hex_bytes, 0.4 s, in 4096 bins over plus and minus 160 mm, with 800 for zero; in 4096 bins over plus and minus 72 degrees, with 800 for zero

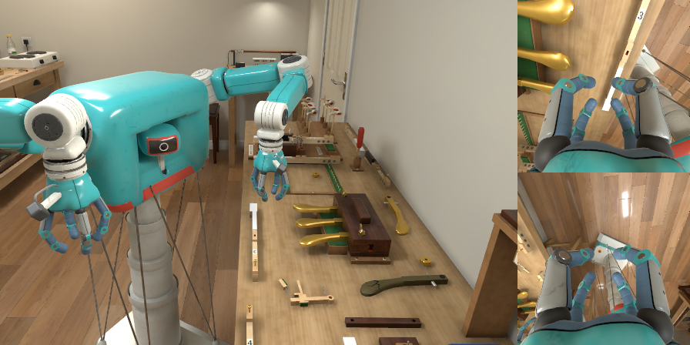R -298 391 573, -1 100 0, -65 -1 76, 42, tips 0 -27 123, 27 0 123, 0 28 123, -27 0 123. L 39 484 941, 1 100 -1, -49 0 -87, 35, tips 0 24 123, 24 0 123, 0 -25 123, -24 0 123. Base. Camera 1460, 1 41 91, 100 -2 0

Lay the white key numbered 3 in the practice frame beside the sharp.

800800800800800800AB98008008008008008008008008008008008008FCD1D89C8007FC945B88800800800800800800800800800800800800800800800
